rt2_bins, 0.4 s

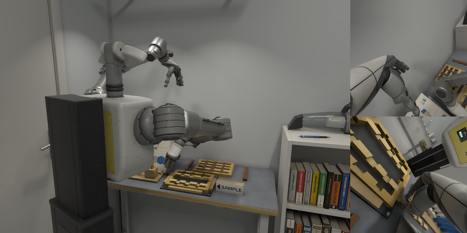R 462 104 36, -16 36 -92, -93 -38 2, 6, tips 16 34 134, 17 65 137, 7 47 78, -11 43 69. L 571 154 501, 0 0 -100, -100 0 0, 104, tips 9 10 133, 25 -112 135, 6 -113 135, -11 -113 131. Base. Camera -499 -770 602, 74 64 -20, 65 -76 -1

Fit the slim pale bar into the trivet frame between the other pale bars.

0 127 132 127 127 130 129 217 128 128 128 127 128 128 128 128 128 128 128 128 128 128 128 128 128 128 0 128 128 128 128 128 128 128 128 128 128 128 128 128 128 128
